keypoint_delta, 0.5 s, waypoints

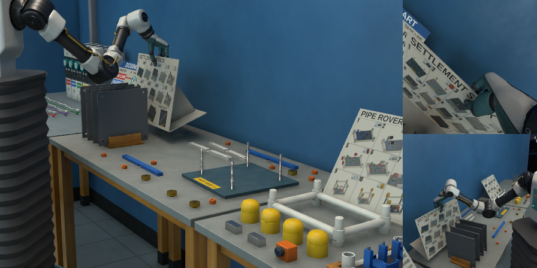R -193 293 2684, 0 100 0, 78 -1 63, 0, tips 16 39 124, 21 51 125, 5 50 123, -12 47 121, -27 48 109. Base. Camera 615, 0 22 98, 100 0 0

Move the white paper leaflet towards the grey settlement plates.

R501517493499500501499500501t501529485i498483491m500493496r501497499l500501500 B500500500
